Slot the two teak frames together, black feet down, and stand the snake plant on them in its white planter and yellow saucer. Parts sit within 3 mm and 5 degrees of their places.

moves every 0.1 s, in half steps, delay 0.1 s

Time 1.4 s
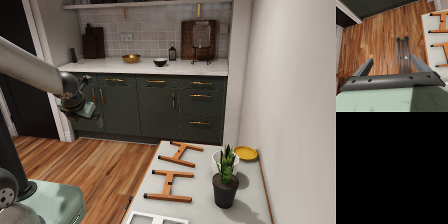C525 R419592436491579560595525481110e389496334

hold
B500502500
B500507500
B500513500
B500520500
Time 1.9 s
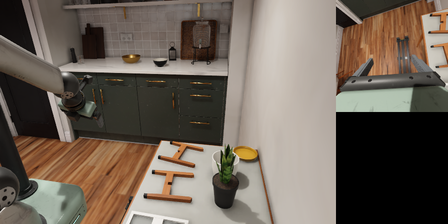C525 R420592439491579561595525481110e390496337

B500527500
B501534500
B501540500
B500545500
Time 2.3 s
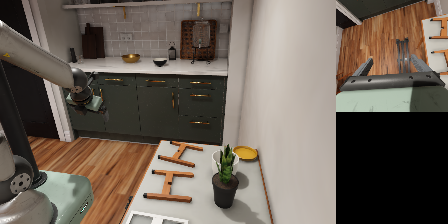C525 R423592453491579561595525481110e393496350

B500550500
B500554500
B501559499
B501563499
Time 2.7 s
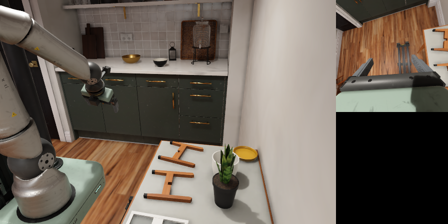C525 R427592473491579561595525481110e397496367

B500566500
B500568500
B501570500
B501571500
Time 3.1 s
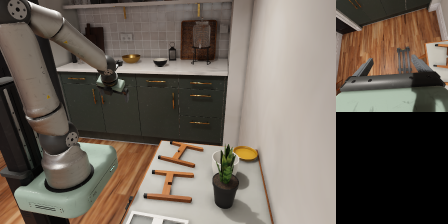C525 R435592505492579561595525481110e406496402

B500572500
B500572500
B501571500
B501570500
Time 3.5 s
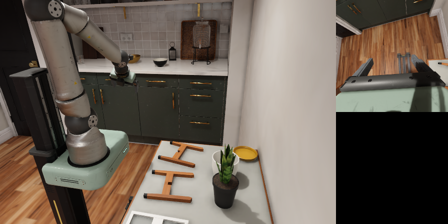C525 R442592532492579560595525481110e411496426

B500568499
B500565499
B501561500
B501558500
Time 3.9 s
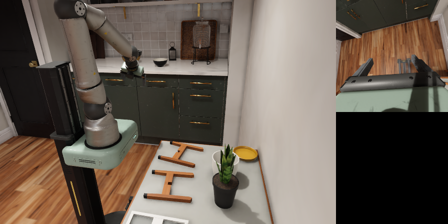C525 R450592564492579560595525481110e420496461

B500554500
B500549500
B500544500
B500538500
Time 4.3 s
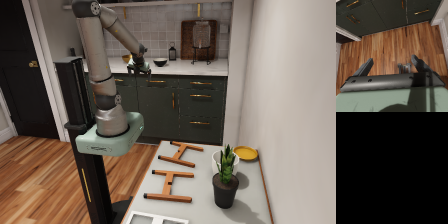C525 R454592583492579560595525481110e424496478

B500532500
B500526500
B501520500
B500513500
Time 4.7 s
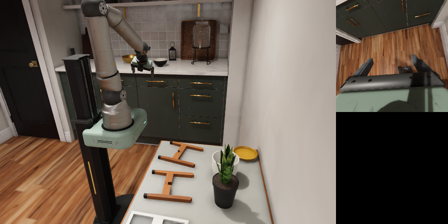C525 R457592597492579560595525481110e427496495

B499506500
hold
hold
hold
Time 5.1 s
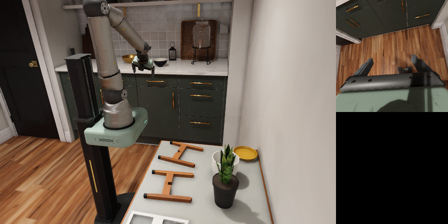C525 R458592598492579561595525481110e428496496

hold
hold
E497500
E480498
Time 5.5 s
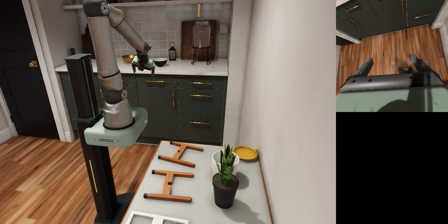C525 R458592599492579561595525481110e428496496

E453496
E419493
E389491
E366489
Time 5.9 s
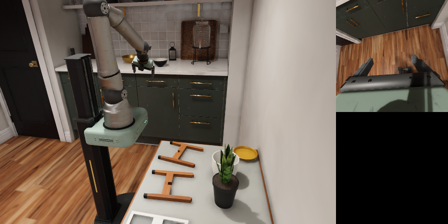C525 R458592599492579561595525481110e428496496

E353488
E351488
E360489
E381491
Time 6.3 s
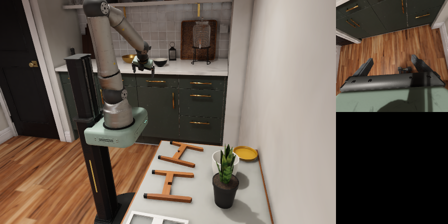C525 R458592599492579561595525481110e428496496

E411493
E446495
hold
hold
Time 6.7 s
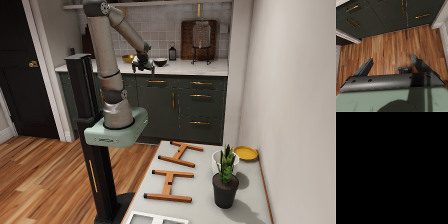C525 R458592599492579561595525481110e428496496

hold
hold
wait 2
R507510475490500507500
R517522447479500515500
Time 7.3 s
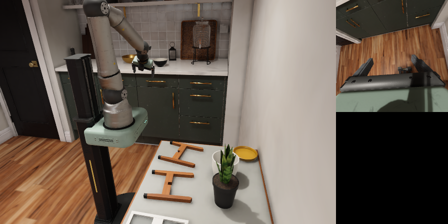C525 R458592598491580560595525481110e427496496

R529532422469500519500
R534540406462502522500
R540542399456506521500
R541542398455510519500
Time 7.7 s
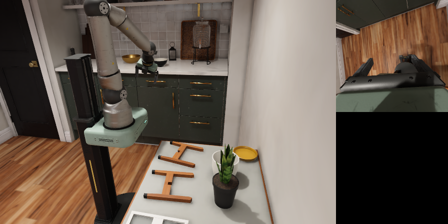C525 R463598583481588543591532474110e428495499

R543542397457514515500
R543540397459516511500
R544538399461520507500
R545538400463524503495
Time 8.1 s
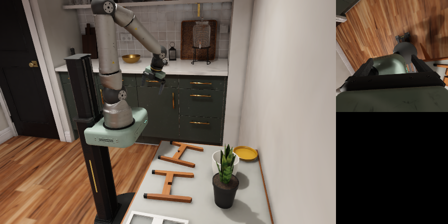C525 R473608558472595514582531453110e435495508

R544540399467528501500
R543538400470532499488
R543538400473534497500
R541538401475536495489
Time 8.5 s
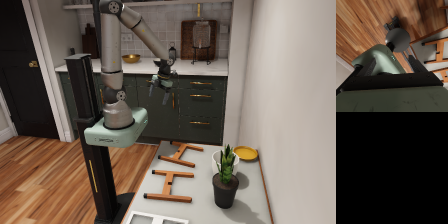C525 R483617536472596498569519430094e442496513

R540536399478540496500
R539536402482542495488
R538536401487544495500e554512521
R538536401488546494489e560516519
